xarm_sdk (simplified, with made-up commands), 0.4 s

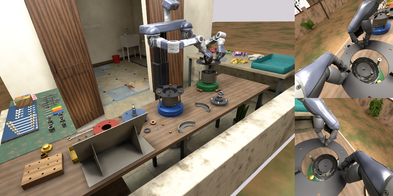R 412 155 295, -24 11 -97, 86 49 -16, 0, tips 15 38 123, 23 50 125, 6 51 123, -10 42 56, -22 41 51. L 417 293 293, -17 -15 -97, -84 53 6, 0, tips 15 -38 123, 24 -50 125, 6 -51 124, -10 -43 56, -22 -41 51. Base. Camera 1405 -1134 782, -76 45 -47, 55 83 -9
right.set_servo_cartesian([411.7, 155.1, 295.5, -170.6, -12.0, 117.7])
right.set_gripper_position(0)
right.move_thumb(15.1, 38.1, 122.9)
right.move_index(23.3, 50.4, 124.8)
right.move_middle(5.7, 50.5, 122.7)
right.move_ring(-10.4, 42.2, 56.1)
right.move_little(-22.1, 41.4, 50.8)
left.set_servo_cartesian([417.4, 292.8, 292.8, 176.3, -12.6, -121.4])
left.set_gripper_position(0)
left.move_thumb(15.3, -38.5, 123.2)
left.move_index(23.8, -50.3, 125.4)
left.move_middle(6.1, -50.7, 123.7)
left.move_ring(-10.1, -43.2, 55.8)
left.move_little(-21.8, -41.5, 51.3)
base.move(0.0, 0.0, 0.0)

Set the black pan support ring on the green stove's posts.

right.set_servo_cartesian([418.3, 153.9, 280.8, -170.7, -12.2, 117.5])
right.move_thumb(24.1, 88.1, 84.9)
right.move_index(14.9, 22.5, 107.2)
right.move_middle(3.8, 27.6, 106.0)
right.move_ring(-10.2, 42.1, 56.3)
right.move_little(-21.7, 41.4, 50.7)
left.set_servo_cartesian([422.4, 295.3, 280.6, 176.0, -12.1, -121.1])
left.move_thumb(24.8, -89.1, 83.9)
left.move_index(13.8, -18.7, 104.9)
left.move_middle(3.8, -27.6, 107.6)
left.move_ring(-10.4, -42.6, 56.0)
left.move_little(-21.1, -40.6, 52.2)
base.move(0.0, -0.1, 0.0)
